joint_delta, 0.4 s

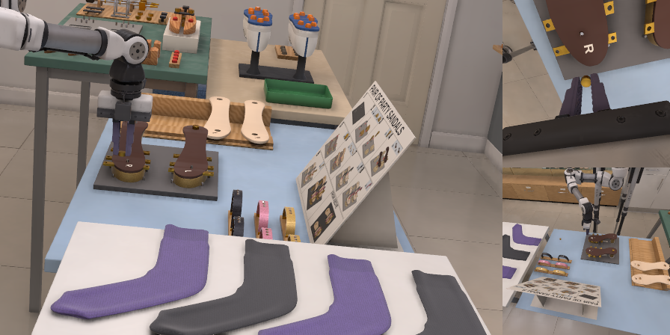R joints 95 94 -100 132 -94 80 -53, 552 -178 90, 1 -1 -100, 100 0 1, 15. Torso joints 598. Base. Camera 703 -1860 687, 7 94 -34, 99 -3 12

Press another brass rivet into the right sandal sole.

R424470473527457502608492 T501
